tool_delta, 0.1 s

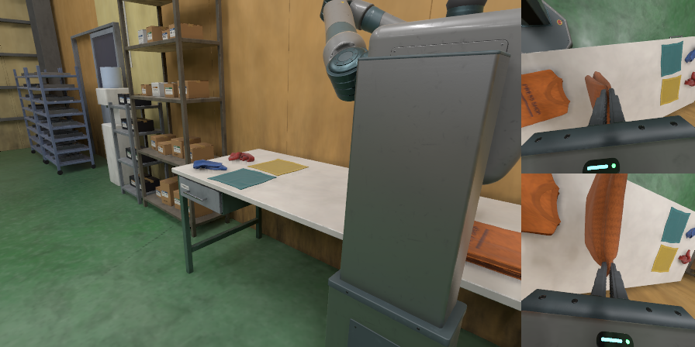R 627 144 1276, -26 93 27, -65 -37 66, 7. L 463 147 1112, -26 93 26, -65 -37 66, 7. Base. Camera 1356, 0 30 96, 100 1 0

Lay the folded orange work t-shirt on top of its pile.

R500500500500500500497 L500500500500500500498 B481452500
